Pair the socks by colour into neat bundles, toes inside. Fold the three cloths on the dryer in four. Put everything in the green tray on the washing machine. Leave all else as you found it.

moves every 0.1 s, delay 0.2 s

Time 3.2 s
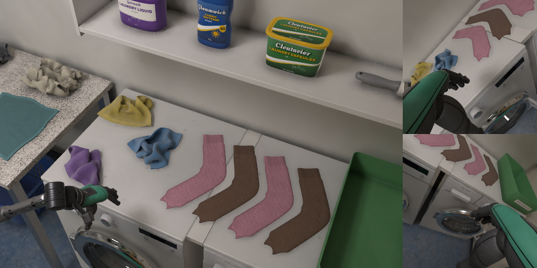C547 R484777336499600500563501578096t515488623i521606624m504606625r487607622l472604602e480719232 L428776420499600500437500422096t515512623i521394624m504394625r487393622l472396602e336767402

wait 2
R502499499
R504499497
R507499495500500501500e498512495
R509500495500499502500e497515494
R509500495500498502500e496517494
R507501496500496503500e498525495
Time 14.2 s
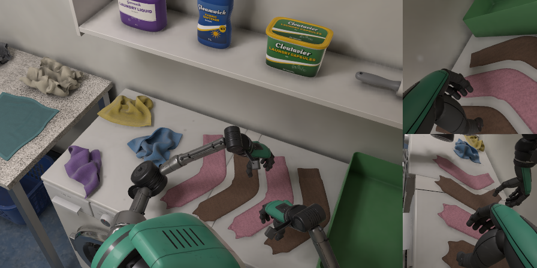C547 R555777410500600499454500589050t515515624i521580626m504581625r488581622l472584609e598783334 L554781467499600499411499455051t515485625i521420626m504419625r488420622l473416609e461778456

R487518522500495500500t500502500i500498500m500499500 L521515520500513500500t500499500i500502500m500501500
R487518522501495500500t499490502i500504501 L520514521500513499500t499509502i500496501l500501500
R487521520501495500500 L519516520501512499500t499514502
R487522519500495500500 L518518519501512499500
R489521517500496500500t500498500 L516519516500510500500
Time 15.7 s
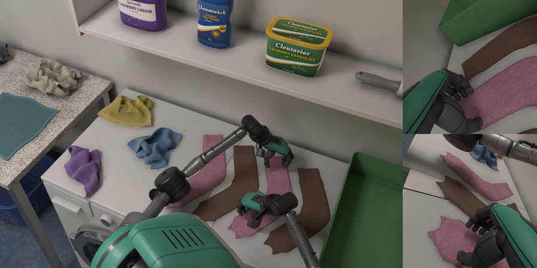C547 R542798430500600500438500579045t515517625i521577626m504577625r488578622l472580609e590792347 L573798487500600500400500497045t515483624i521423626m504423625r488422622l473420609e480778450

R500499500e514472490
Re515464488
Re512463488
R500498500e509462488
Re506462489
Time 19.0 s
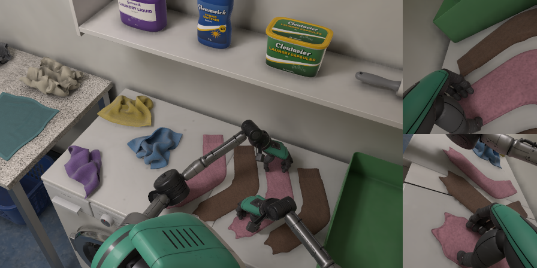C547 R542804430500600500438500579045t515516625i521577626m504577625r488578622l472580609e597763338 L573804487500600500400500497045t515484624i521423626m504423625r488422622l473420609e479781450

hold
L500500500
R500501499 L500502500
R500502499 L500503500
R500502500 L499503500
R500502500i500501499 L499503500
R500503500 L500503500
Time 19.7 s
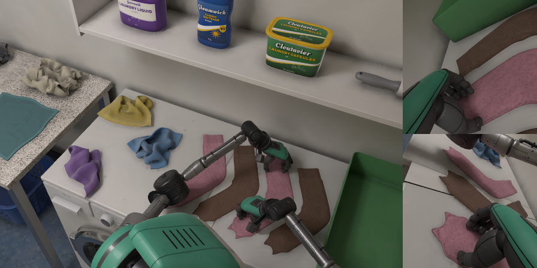C547 R542804430500600500439500579045t515517625i521577626m504577625r488578622l472580609e597763338 L573805486500600500400500497045t515484624i521423626m504423625r488422622l473420609e479782450

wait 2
L500504500
Ri500500501 Li500499500
Lt500501501m500499501
hold
Rm500501501
hold
Li501499499
Rt500503500i500497500m500497500r500497500l500498500 Lt501497500i500503500m500503500r500503500l500502500
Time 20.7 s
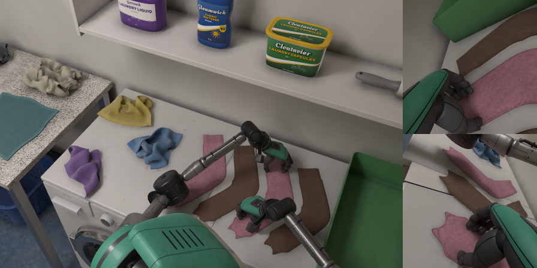C547 R542805430500600500439500579045t515517624i521577626m504577625r488578622l472580609e597763338 L573805486500600501400500497045t515483625i521423625m504423626r488422622l473420609e479782450

Rt500505500i500495500m500495500r500495500l500496500 Lt500494500i500505500m500506500r500505500l500504500
Ri500495500m500495500r500495500l500496500 L500503500r500505500l500504500
Rt500505500i500495500m500495500r500495500l500496500 Li500505500m500506500r500505500l500504500
Rt500504500i500494500m500495500r500495500l500496500 Lt501494500i500505500m500506500r500505500l500504500
Rt500505500i500494500m500495500r500495500l500495500 L500504501t501494500i500505500m500505500r500505500l500504500
Rt500505500i500494500m500495500r500495500l500495500 Lt501494500i500505500m500505500r500505500l500505500
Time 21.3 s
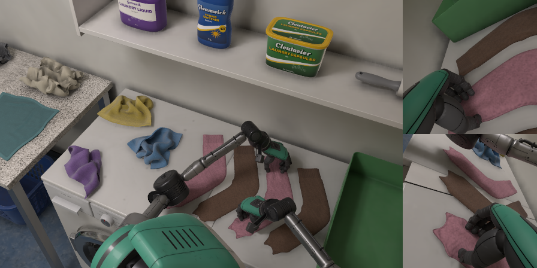C547 R542804430500600500439500579035t515521625i521572626m504571625r488571622l472575609e597763338 L573805486500600500400500497034t514479625i521429625m504430626r488429622l472426609e479782450

Rt500505500i500494500m500495500r500495500l500495500 L500503501t500494499i500505500m500505500r500505500l500505500
Rt501505500i500494500m500495500r500495500l500495500 Lt500493499i500505500m500505500r500505500l500505500
Rt501506500i500494500m500495500r500495500l500495500 Li500505500m500505500r500505500l500505500
Rt500506500i500494500m500495500r500495500l500494500 L500504500t500496500i500505500m500505500r500505500l500505500
Rt500506500i500494500m500495500r500495500l500494500 Lt500497500i500505500m500505500r500505500l500506500
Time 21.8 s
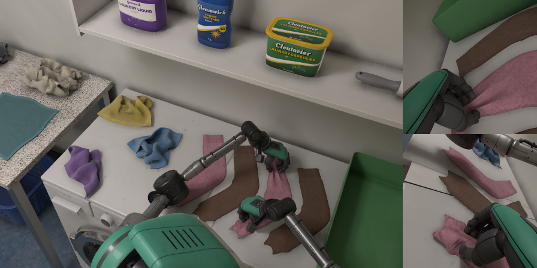C547 R542804430500600500439500579020t515527625i521562626m504563625r488563622l472567609e597763338 L573805486500600500400500497018t515471624i521437625m504438625r488437622l472433609e479782450

R500503500t500506500i500494500m500495500r500494500l500494500 Lt500496500i500505500m500505500r500505500l500506500
Rt500506500i500494500m500495500r500494500l500494500 Lt500495500i500505500m500505500r500505500l500506500
Rt500506500i500493500m500495500r500494500l501494500 Lt500495500i500505500m500505500r500505500l500506500
Rt500506500i500493499m500495500r500494500l501494500 Lt500495500i500505500m500505500r500505500l500506500
Rt500507499i500493498m500495500r500494500l500494500 Lt500494500i500506500m500505500r500506500l501506500
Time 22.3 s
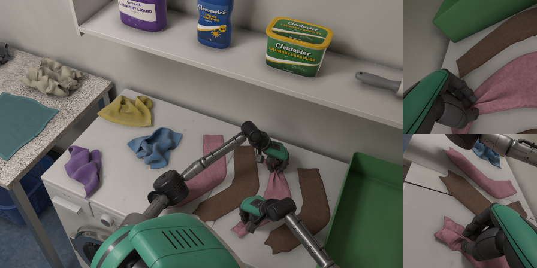C547 R542804430500600500439500579003t515536625i521553626m504554625r488554622l472556610e597763338 L573805486501600500400501497005t515466625i521445626m504447625r488446622l472443610e479782450

Rt500507499m500494499r500495499l500495500 Lt500493499i500506499m500505500r500506500l501506500
Ri500496499m500499499 Lt500496499m500503500
Rt502521493i499489496m500496497 Lt502480493i499510496m500505497
R501503500t504535484i498481491m501492495 L500504501t504466486i498517493m501509495
Rt506543476i496476488m501489494 Lt506457477i498522489m501512493
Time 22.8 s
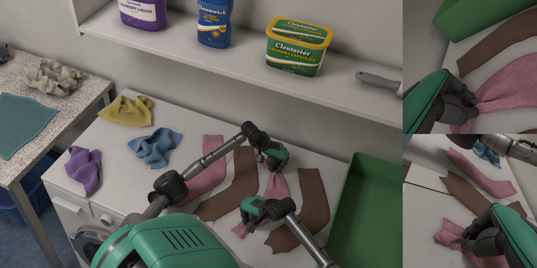C547 R542804430500600500439500579000t515537626i522551626m504551626r487547621l472550610e597763338 L573805486501600500400501497001t515465626i521449626m504450626r488453622l473451610e479782450

Ri497476488 Li497522489
L499504501t505457477i497523489m500513493
hold
R500503501
L500504501t506457477i497523488m501513493
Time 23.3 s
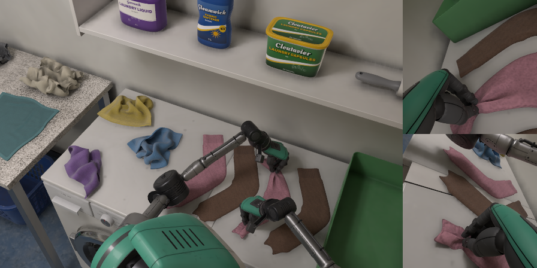C547 R542804430500600500438500579000t514541625i521552626m503550625r487547621l472549610e597763338 L573805486500600500400500497000t515463625i521450626m505450626r488453622l473451610e479782450

hold
R500503500 Li497524488
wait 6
R500504500
hold
R500503500
hold
hold
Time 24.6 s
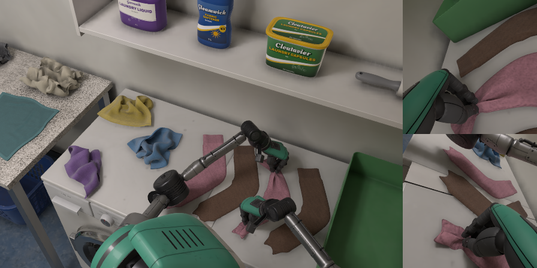C547 R542804430500600500439500579000t514541625i521552626m503550625r487547621l472549610e597763338 L573804486500600501400500497000t516462625i522449626m506451626r488453622l473451610e479782450

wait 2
R500500500 L500501500
R500497500 L500497500
R500491500 L500492500
R500485500 L500486500
R500480500 L500480500
R499479500 L500478500
R499479500 L499478500
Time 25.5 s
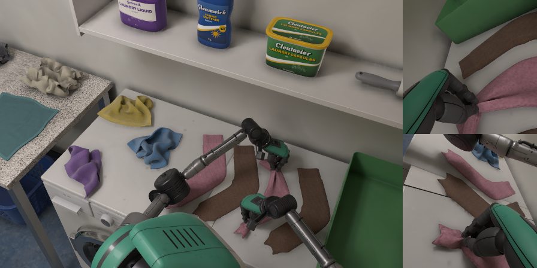C547 R542799430500600500439500579000t514541625i521552626m503550625r487547621l472549610e597762338 L573800487500600500400500497000t516462625i522449626m506451626r488453622l473451610e480779450

R498479500 L498479500
R497478501e497488502 L497479501
R495479502 L496479502
R495481502 L494481502
R495484502 L495483502
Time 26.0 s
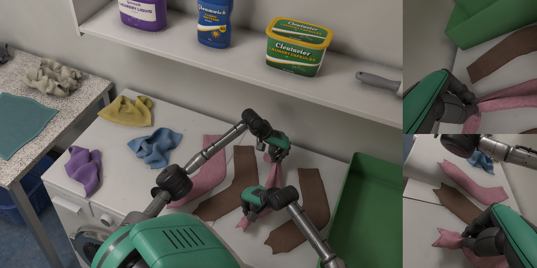C547 R541790430500600500439500579000t514541625i521552626m503550625r487547621l472549610e596758339 L572790487500600500400500497000t516462625i522449626m506451626r488453622l473451610e482774449

R495487502 L495488502
R496491501 L497491501
hold
L500498500
R500500500
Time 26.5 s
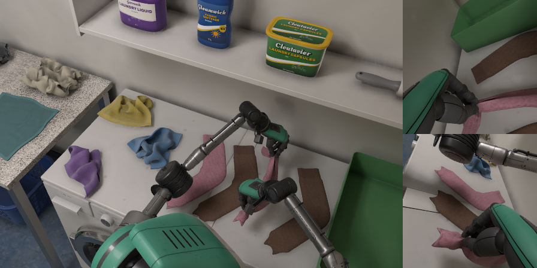C547 R539783431500600500439500579000t514541625i521552626m503550625r487547621l472549610e594754342 L570783488500600500400500497000t516462625i522449626m506451626r488453622l473451610e482770449

hold
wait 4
R497496501 L497497501
R494493502 L494493503
R489488505 L490488505
R486486507 L486486507
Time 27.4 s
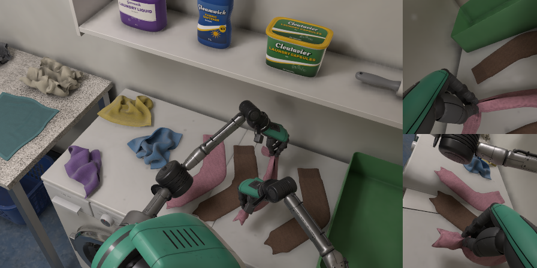C547 R539782432500600500439500579000t514541625i521552626m503550625r487547621l472549610e594754342 L570782488500600500400500497000t516462625i522449626m506451626r488453622l473451610e482769449

R483486509 L482487509
R480490510e489491513 L479490511
R477495512e487492516 L478495512
R476498513e486492516 L477498513
R475500513 L475501513
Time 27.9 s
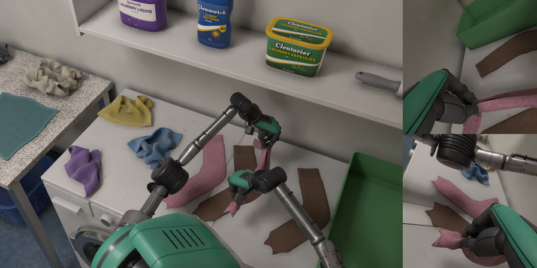C547 R529776437500600500439500579000t514541625i521552626m503550625r487547621l472549610e588749350 L560776493500600500400500497000t516462625i522449626m506451626r488453622l473451610e477767452

R475499514 L474499514
R474500513 L474500514
R475500514 L475500514
R475500514 L476500513
R476501513 L476501513
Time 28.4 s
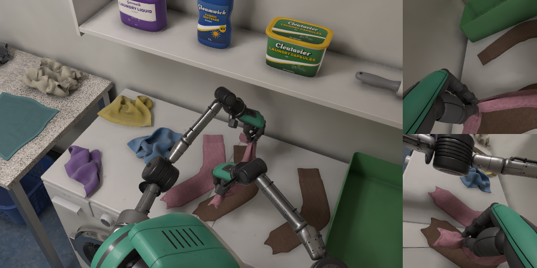C547 R518776443500600499439500579000t514541625i521552626m503550625r487547621l472549610e582748357 L549777500500600500400500497000t516462625i522449626m506451626r488453622l473451610e470769454

R477505513e483497514 L477504513
R478509513e484499513 L477509513e485504505
R478513513e484501513 L478513513e483506504
R477513513e484498510 L478513513
R477513512e482494511 L477512512
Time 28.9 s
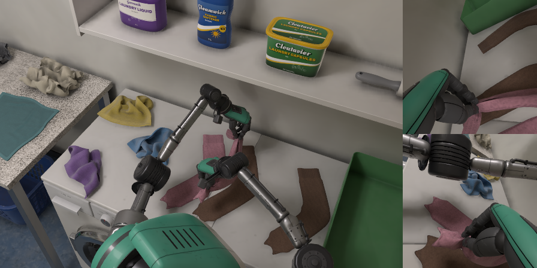C547 R506779450500600499439500579000t514541625i521552626m503550625r487547621l472549610e573747365 L537779506500600500400500497000t516462625i522449626m506451626r488453622l473451610e463771456

R477511512e481496511 L477511512
R477511512e481501512 L477511512
R478513512e480505511 L478513512
R480514511 L479515512
R481515510 L481515510
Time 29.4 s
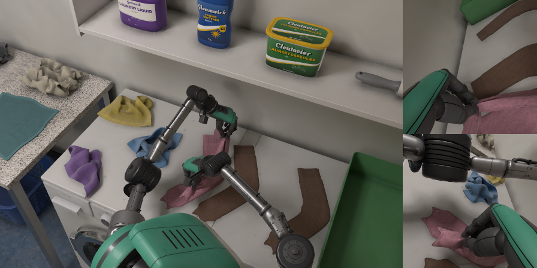C547 R495786456500600499439500579000t514541625i521552626m503550625r487547621l472549610e563746371 L526786513500600500400500497000t516462625i522449626m506451626r488453622l473451610e455774457

R484517507 L484516507
R488517506 L488516506
R492514504 L492514504
R494510503 L495510502
L497505501
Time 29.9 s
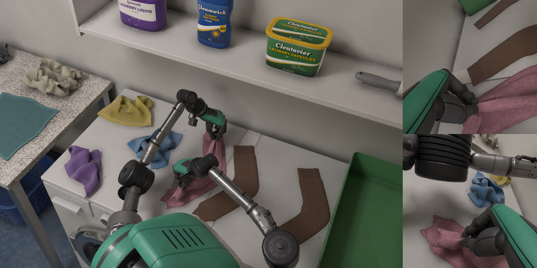C547 R487794460500600499439500579000t514541625i521552626m503550625r487547621l472549610e555749376 L518794517500600500400500497000t516462625i522449626m506451626r488453622l473451610e450778457

hold
hold
hold
hold
R500502499 L500501499
R499504498 L499502498
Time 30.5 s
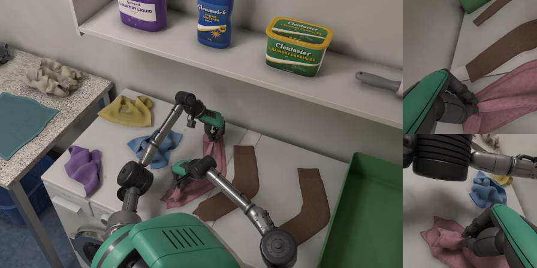C547 R486796461500600500439500579000t514541625i521552626m503550625r487547621l472549610e554751377 L517796518500600500400500497000t516462625i522449626m506451626r488453622l473451610e448779457

R499506497 L499505497
R498507497 L498507497
R498510497 L498510496
R498511496 L498510496
R498511496 L498510496
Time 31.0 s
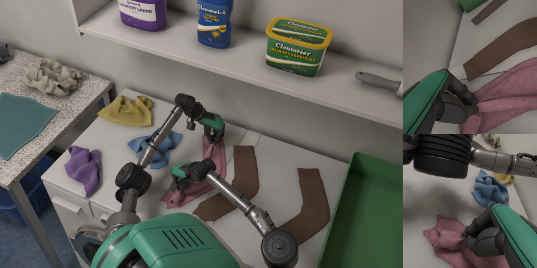C547 R485798460500600500439500579000t514541625i521552626m503550625r487547621l472549610e555751377 L516798517500600500400500497000t516462625i522449626m506451626r488453622l473451610e447781457

R498509496 L498508497
R499507497 L499506497
R499504498 L499505498
R499502499
hold
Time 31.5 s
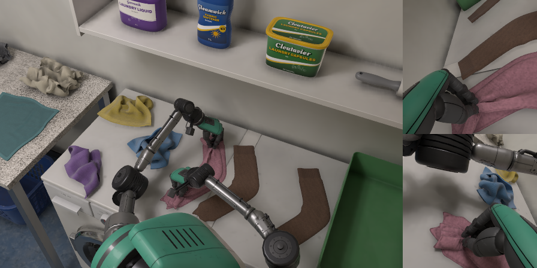C547 R484803458500600500438500579000t514541625i521552626m503550625r487547621l472549610e556753377 L515803515500600500400500497000t516462625i522449626m506451626r488453622l473451610e444784456

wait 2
Rt505534481i497479490m502494496r500503501l499502500 Lt504463480i497520490m499509494r499497500l499497500
Rt502512494i499497498m501507500r500509501l497511501 Lt501485493i499502498m499494499r499489501l497486502
Rt501483500i499518500m500520501r499526502l498523501 Lt500512499i499481500m499479500r499470502l498474501
Rt500472501i499523500m501524501r499527501l500524500 Lt499525500i499477500m500476501r500474500l501474499
Rt501469501i499522499m501519500r501517499 Lt500530501i499479499m500482500r501483499
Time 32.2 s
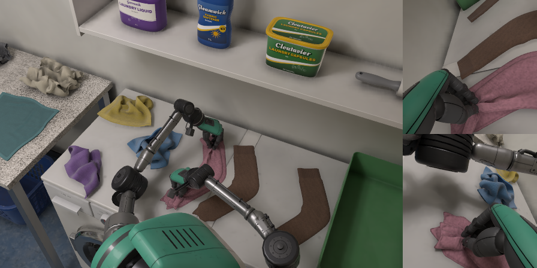C547 R484803458500600500439500579000t515542624i522553626m503552625r487550622l471553610e556753377 L515803515500600500400500497000t516460625i522447626m504450625r487449622l471447610e443785456

Rt500484500i500513499m501511500r501509498l501509499 Lt500516500i500488499m500488499r501493498l502492498
Rt500496499i500505499l502506499 Lt500504500
Rt500501500i500501500 Lm500497500
hold
hold
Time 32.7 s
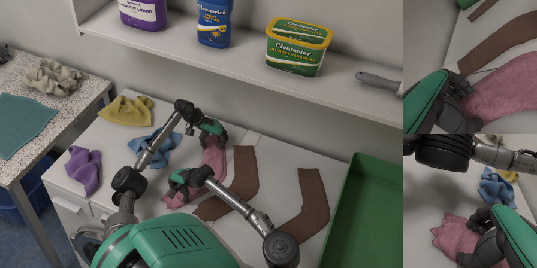C547 R484804458500600500439500579049t515514624i521579625m504578625r488578621l472580609e556753377 L515803515500600500400500497049t515486624i521422625m504422625r487421622l473420609e443785456

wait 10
R500497500 L500497500
R500493499 L500493500
R500488499 L500488499
R500484499 L500484499
R500482500 L499483499
